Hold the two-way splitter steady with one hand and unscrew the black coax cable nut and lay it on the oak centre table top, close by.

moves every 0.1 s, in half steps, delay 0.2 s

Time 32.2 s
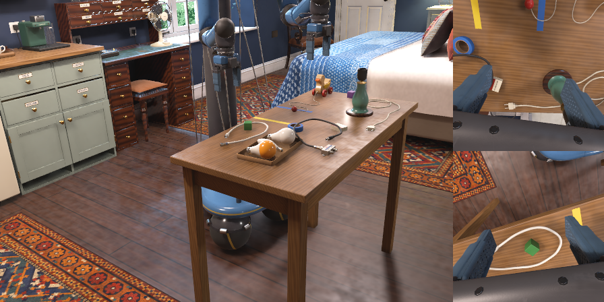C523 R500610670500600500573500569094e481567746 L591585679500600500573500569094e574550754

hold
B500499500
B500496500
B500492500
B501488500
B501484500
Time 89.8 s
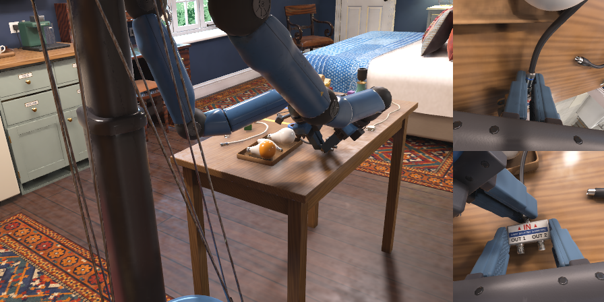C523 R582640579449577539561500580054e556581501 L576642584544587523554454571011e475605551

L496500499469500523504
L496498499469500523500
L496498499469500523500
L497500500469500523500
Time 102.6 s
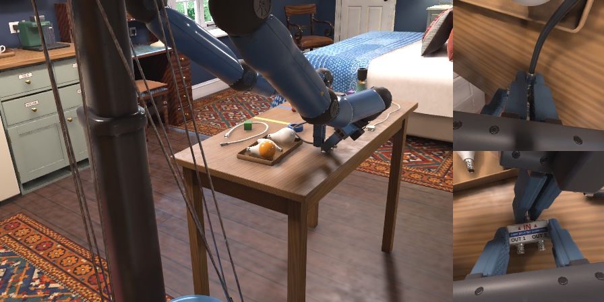C523 R582639579448576539561500580054e556581501 L575641584489586450553548570011e512577576

L501502499507500496500
L503502500520500485500
L501500501529500478500
L500500500531500477500
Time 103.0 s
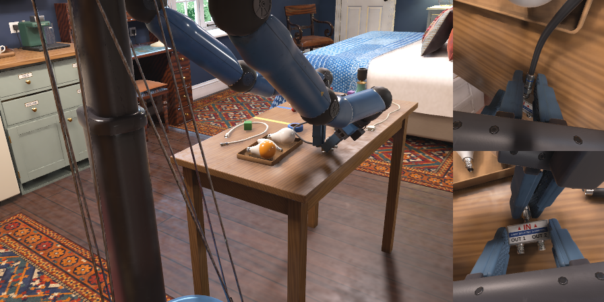C523 R582640579449577539561500579054e556581501 L575642584490587452554545571018e511578575

L501500499531500477500
L501500499531500477500
L503500500531500477500
L501500501531500477500
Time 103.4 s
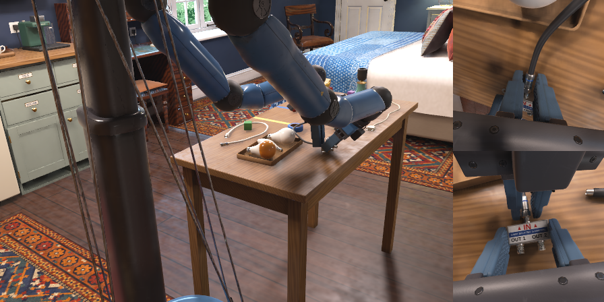C523 R582640579449577539561500579054e556581501 L575642584506596473560518578018e499591567

L501500501531500477500
L501500501531500477500
L503500500531500477500
L501500499531500477500
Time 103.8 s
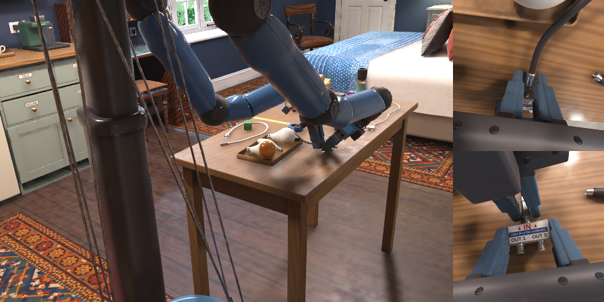C523 R582640579449577539561500579054e556581501 L576642584524597497560488579018e488599558

L500500500531500477489
L501498501531500477500
L500498500518500487500
L497500500494500506500
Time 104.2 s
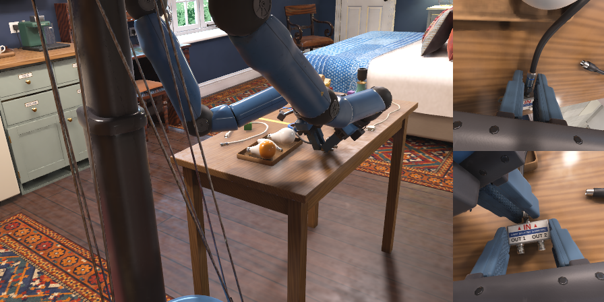C523 R582640579449577539561500579054e556581501 L576642584541589519555459573018e477604552

L500502500476500519500
L500502500469500523500
L497502500468500525500
L496500499468500525500
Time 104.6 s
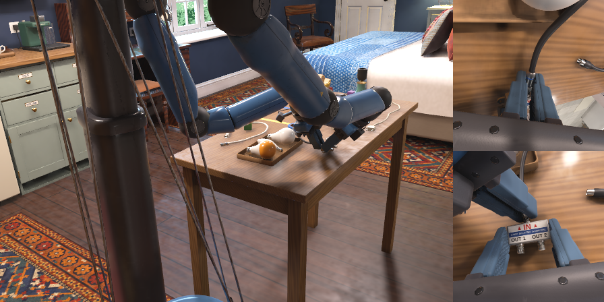C523 R582640579449577539561500579054e556581500 L576641584540590518556460573011e478604552

L496500499469500523504
L496500499469500523500
L496500499469500523500
L497500500469500523500
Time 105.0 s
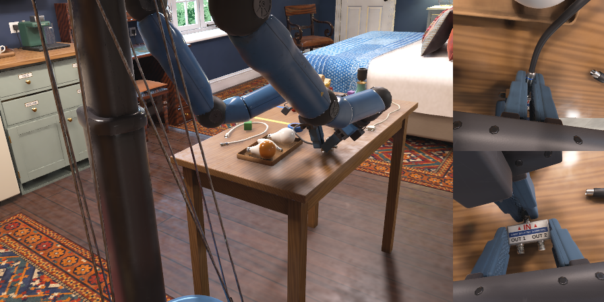C523 R582640579449577539561500579054e556581500 L576642584522597495561490579011e489599559

L497498500469500523500
L496500499469500523500
L496500499471500522500
L497498500472500523500
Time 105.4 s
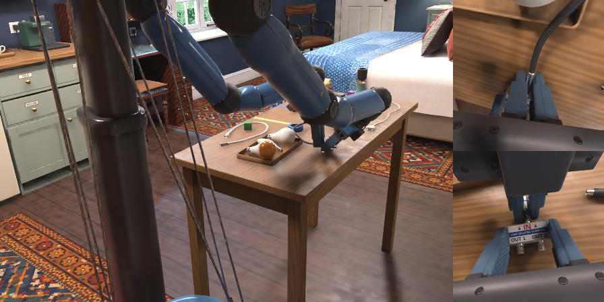C523 R582640579449577539561500579054e556581501 L576642584505596472560520578011e500590567

L497498500476500519514
L497498500487500510507
L497500500
hold
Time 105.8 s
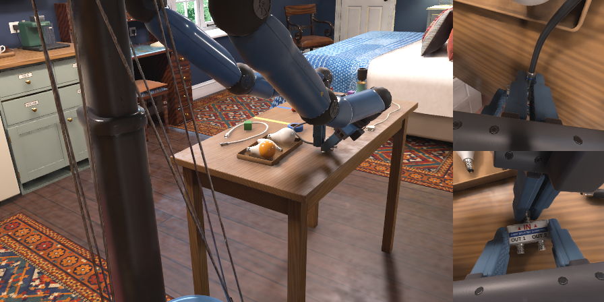C523 R582640579449576539561500579054e556581501 L575642584491588453555544571011e511578576

hold
hold
L501500501507500496500
L501502501520500485500
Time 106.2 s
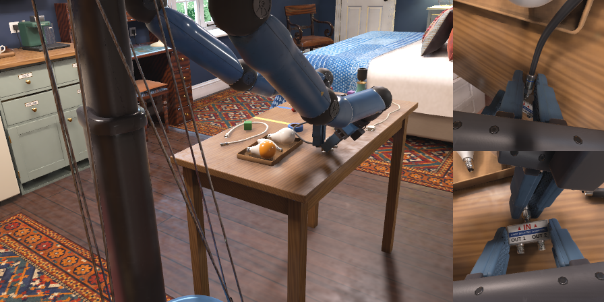C523 R582640579449577539561500579054e556581501 L575641584488586451554547570018e512577576

L501502499528500480500
L500500497531500477500
L501498499529500475500
L501500501531500477500
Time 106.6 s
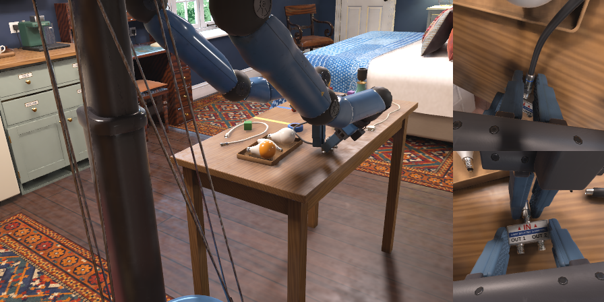C523 R582640579449577539561500579054e556581501 L575642584496592462557533575018e505585571

L503500503531500477500
L503500500531500477500
L501500499531500477500
L500500500531500477500
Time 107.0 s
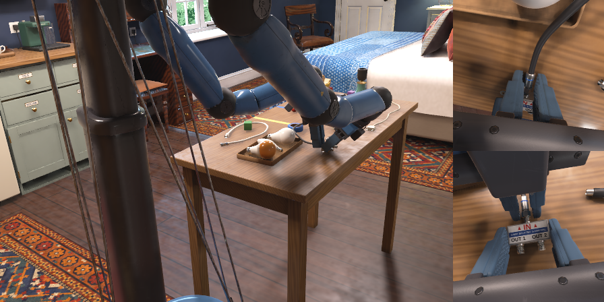C523 R582640579449577539561500579054e556581501 L576642584514598485561503579018e494595562

L501500501531500477500
L501500501531500477500
L501500501531500477489
L501500501531500477500
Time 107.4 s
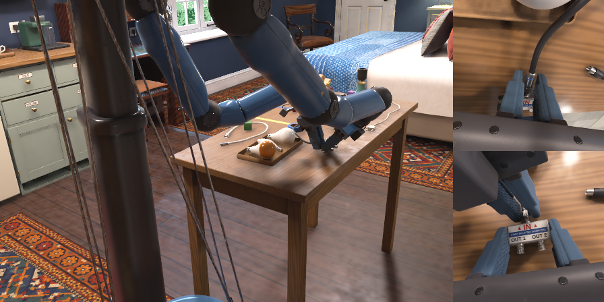C523 R582640579449577539561500579054e556581501 L576642584532594508559474577018e483602555

L500498500518500487500
L499500499493500504500
L499500499475500517500
L499502499469500523500
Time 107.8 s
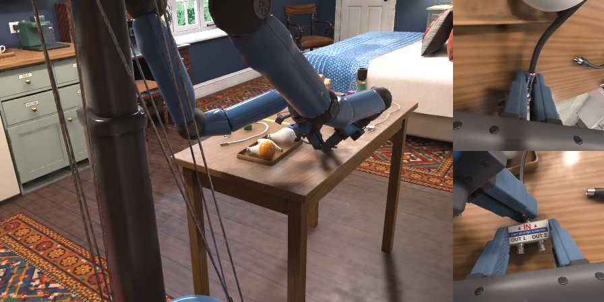C523 R582640579449577539561500580054e556581501 L576642584545585526553451569011e473605550

L499500499469500523504
L496498499469500523500
L496498499469500523500
L496498499469500523500
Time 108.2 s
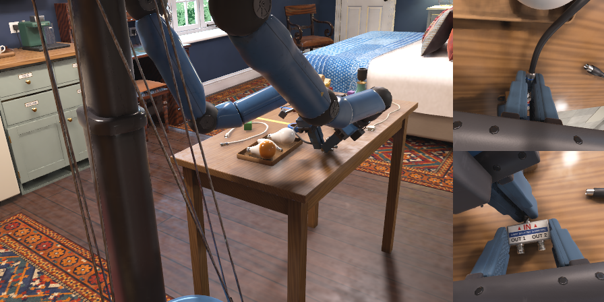C523 R582640579449576539561500579054e556581500 L576642584531595507559475577011e483602555

L497498500469500523500
L497500500469500523500
L497500500469500523500
L496498499469500523500
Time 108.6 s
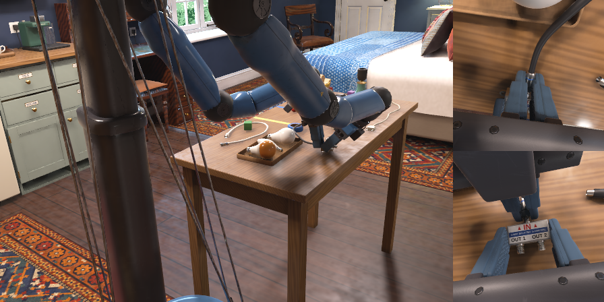C523 R582640579449576539561500579054e556581501 L576642584513598484561505579011e495595563

L496498499469500523500
L497498500471500522500
L497498500476500519500
hold
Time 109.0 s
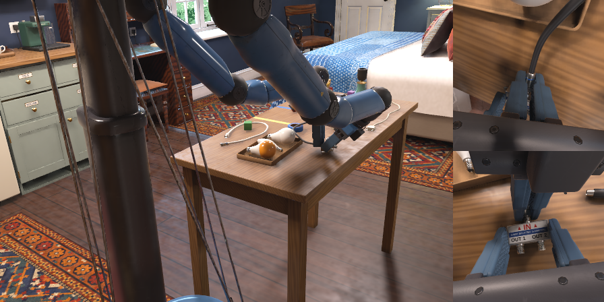C523 R582640579449576539561500579054e556581501 L575642584496592460557535574011e506585572

hold
L497500500500500500500
hold
hold
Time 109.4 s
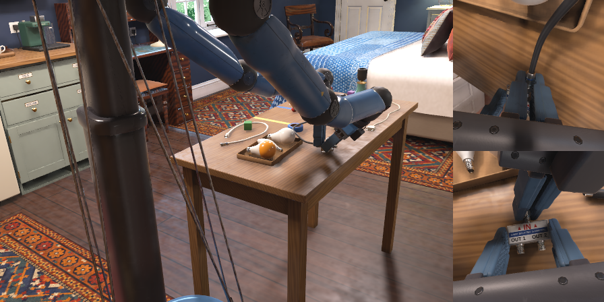C523 R582640579448576539561500579054e556581501 L575642584489586451554547570011e512577576

L499500501501500501514
L499500501501500501507
hold
hold
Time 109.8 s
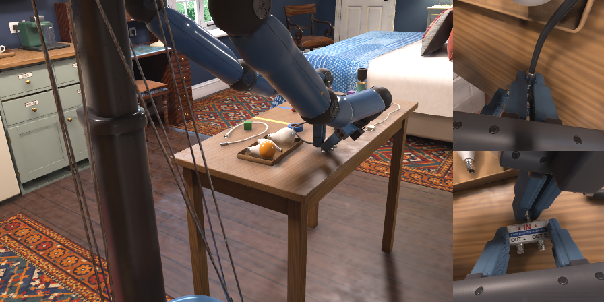C523 R582639579448576539561500580054e556581501 L575642584488586450553547570011e512577576

hold
hold
L500502500506500494500
L503502500520500485500
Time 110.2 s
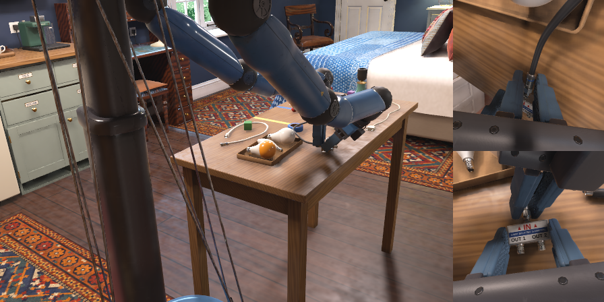C523 R582640579449577539561500579054e556581501 L575641584488586451553548570018e512577576

L501500499529500478500
L501500499531500477500
L500500500531500477500
L501500501531500477500
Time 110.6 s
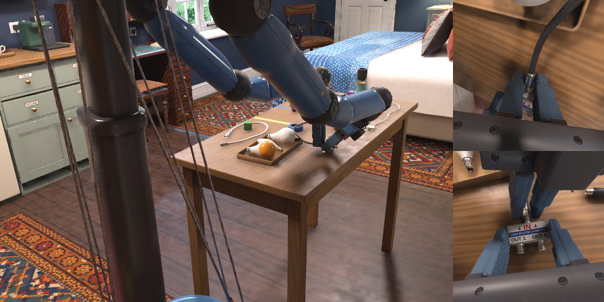C523 R582640579449577539561500579054e556581501 L575642584497592462557533575018e505585571

L503500500531500477500
L503500500531500477500
L501500501531502477500
L501500501531502477500
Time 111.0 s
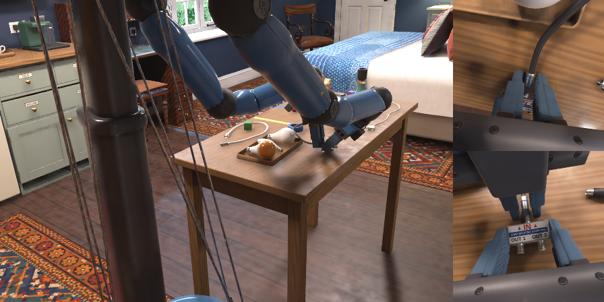C523 R582640579449577539561500579054e556581501 L576642584515598485560503580018e494595562

L503500500531500477500
L500500500531500477500
L500500500531500477489
L501500501531500477500
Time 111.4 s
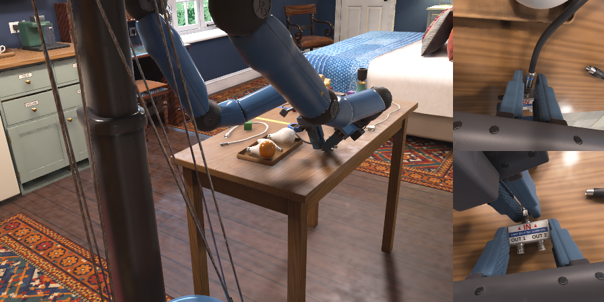C523 R582640579449577539561500579054e556581501 L576642584532594508559474576018e483602555

hold
L497500500493500504500
L497500500475500517500
L499502499469500523500
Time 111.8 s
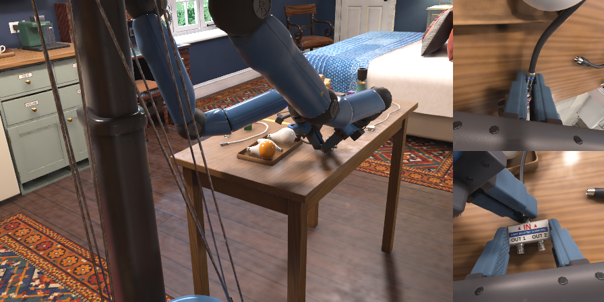C523 R582640579449577539561500580054e556581501 L576642584545585526553451569011e473605550

L499500499469500523504
L496500499469500523500
L496498499469500523500
L496498499469500523500
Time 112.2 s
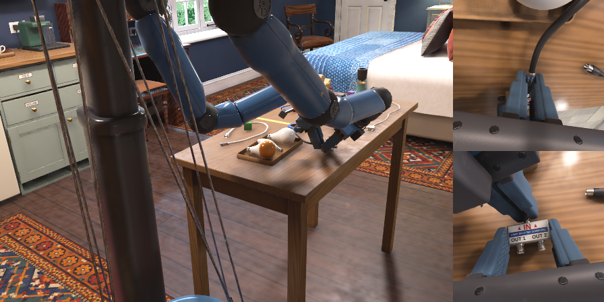C523 R582640579449576539561500579054e556581500 L576642584532595506559475577011e483602555

L497498500471500525500
L497500500471500525500
L496500499469498523500
L496500499469498523500
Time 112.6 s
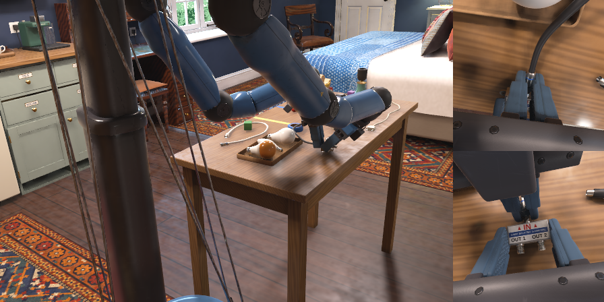C523 R582640579449576539561500579054e556581500 L576642584514598484561505579011e495595563

L497498500471500525500
L497498500471500525500
L497498500476500519515
L496498501489500509507
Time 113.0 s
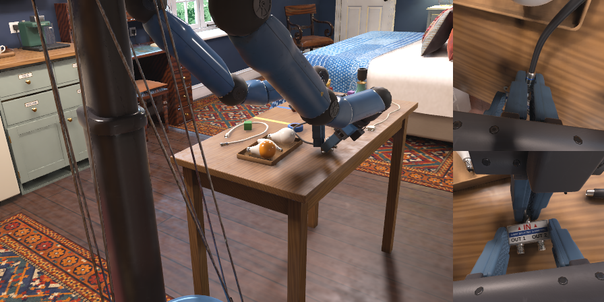C523 R582640579449576539561500579054e556581501 L575642584496592461557534575011e506585571

hold
L497500500
hold
hold
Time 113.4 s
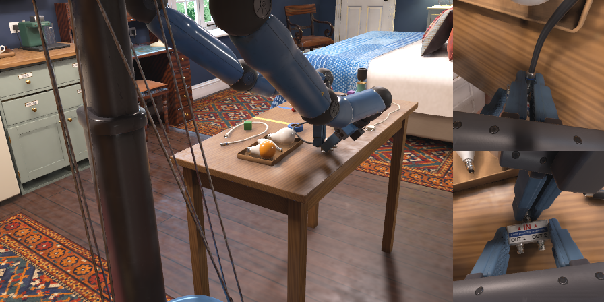C523 R582640579448576539561500580054e556581501 L575642584489586450553547570011e512577576

L501502501507500496500
L501502501520500485500
L501500499528500480500
L500498497531500477500
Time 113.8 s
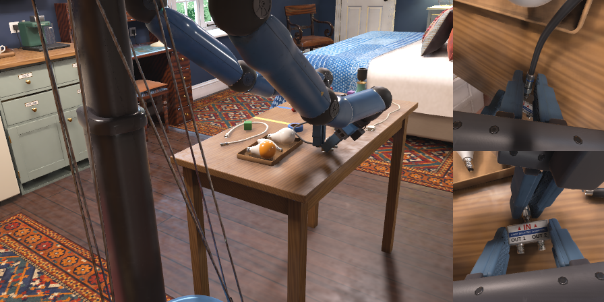C523 R582640579449577539561500579054e556581501 L575642584490587452554545571018e511578575

L501498499531500477500
L501500501531500477500
L501502501531500477500
L501502501531500477500
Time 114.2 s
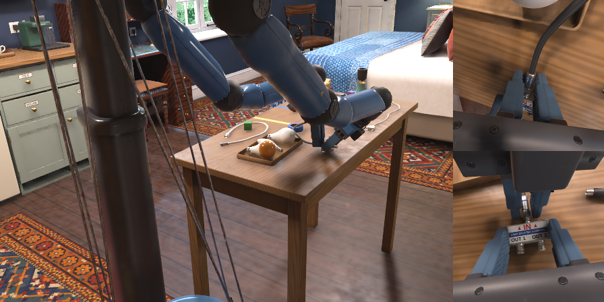C523 R582640579449577539561500579054e556581501 L575642584506596473559518578018e500591566

L503500500531502477500
L501498499531502477500
L501500501531500477500
L501500501531500477500
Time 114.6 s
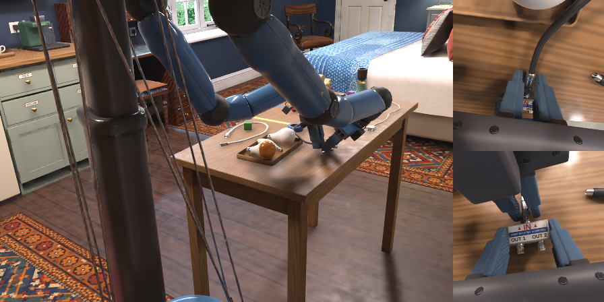C523 R582640579449577539561500579054e556581501 L576642584521598494560492579018e488599559

L501500501531500477489
L501500501531500477500
L500498500517500486500
L499500499493500504500
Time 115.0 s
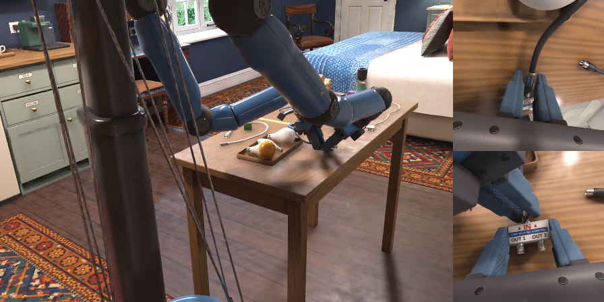C523 R582640579449577539561500579054e556581501 L576642584540590519556459572018e477604552

L499500499476500519500
L499502499469500523500
L499500499469500523504
L496500499469500523500
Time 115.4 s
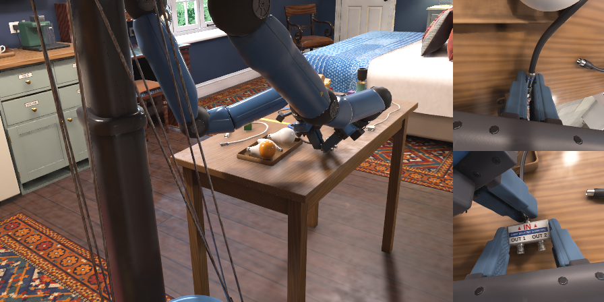C523 R582639579449576539561500579054e556581500 L576642584540590518556461573011e477604552

L496498499469498523500
L496498499469498523500
L497498500469500523500
L497500500469500523500
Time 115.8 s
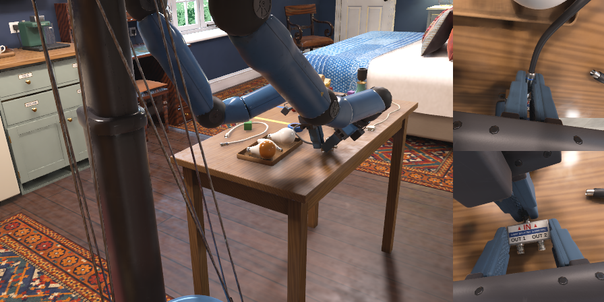C523 R582640579449576539561500579054e556581501 L576642584522597495560490579011e489599559

L497500500469500523500
L496498499469500523500
L496498499469500523500
L497498500471500522500
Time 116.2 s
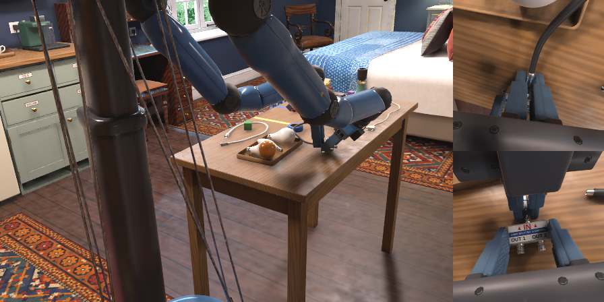C523 R582640579449576539561500579054e556581501 L576642584505596472560520578011e500590567

L497498500476500519500
hold
hold
hold
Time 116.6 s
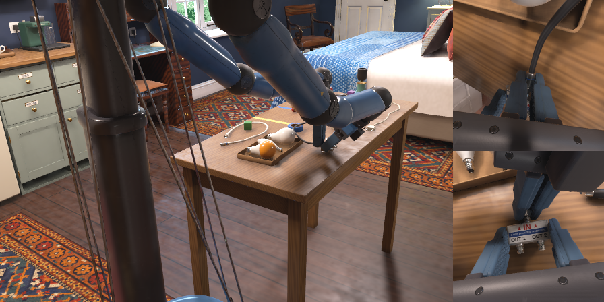C523 R582640579449576539561500579054e556581501 L575642584489587451554546570011e511578576

hold
hold
L499500501500500500515
L499500501500500500507
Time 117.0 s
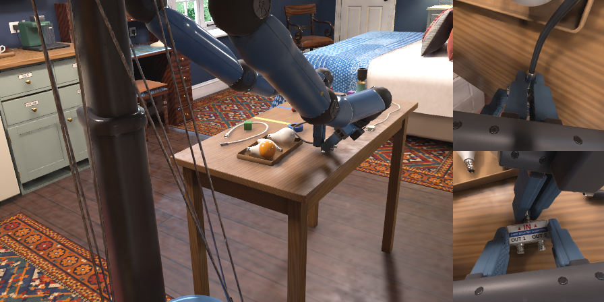C523 R582639579448576539561500580054e556581501 L575641583489586451554547570011e512577576

hold
hold
L500502500506500497500
L501502501517500488500
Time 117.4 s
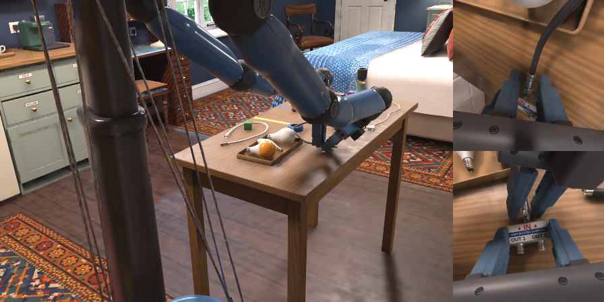C523 R582640579449577539561500579054e556581501 L575641584489586450553547570026e512577576

L503500500527500481500
L501500499531500477500
L501500499531500477500
L500500500531500477500
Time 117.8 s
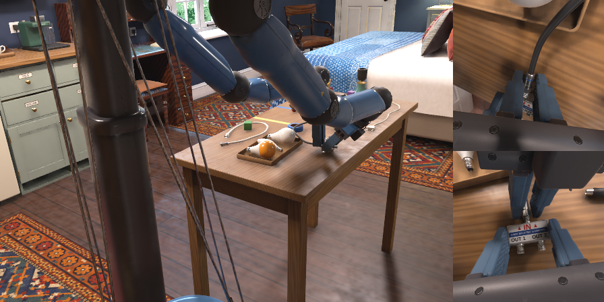C523 R582640579449577539561500579054e556581501 L575642584498593464557531576018e506585572

L501500501531502477500
L501502501531502477500
L503500500531500477500
L503500500531500477500
